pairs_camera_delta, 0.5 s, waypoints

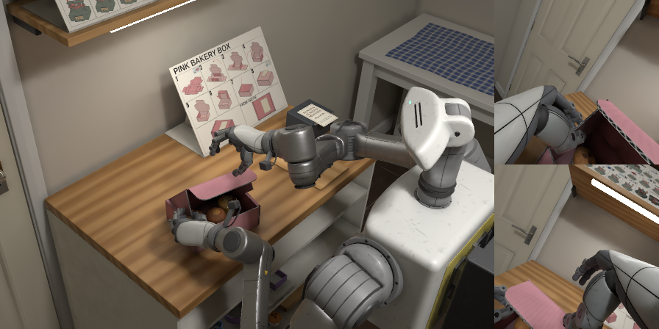R -54 -9 1517, -44 56 70, -65 -74 18, 60, tips 12 13 134, 26 88 135, 7 89 135, -11 43 71. L -157 130 1554, -18 -25 95, 98 -9 16, 1, tips 17 -41 134, 26 -59 135, 7 -57 134, -12 -46 61. Base. Camera 2040, 3 -78 -62

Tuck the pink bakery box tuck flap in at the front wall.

R: position x=-34 y=+30 z=-8 rotation rx=+4.2 ry=-0.7 rz=-8.1 grip=+1 thumb thumb_x=+0 thumb_y=+0 thumb_z=+0 index index_x=+0 index_y=+0 index_z=+0 middle middle_x=+0 middle_y=+0 middle_z=+0 ring ring_x=+0 ring_y=+0 ring_z=+0 | L: position x=-1 y=+1 z=+0 rotation rx=+0.0 ry=+0.1 rz=+0.1 grip=-1 thumb thumb_x=+0 thumb_y=-1 thumb_z=+0 index index_x=+0 index_y=+1 index_z=+0 middle middle_x=+0 middle_y=+1 middle_z=+0 ring ring_x=+0 ring_y=+0 ring_z=+0 | base forward=+0 left=+0 turn_left=+0.0
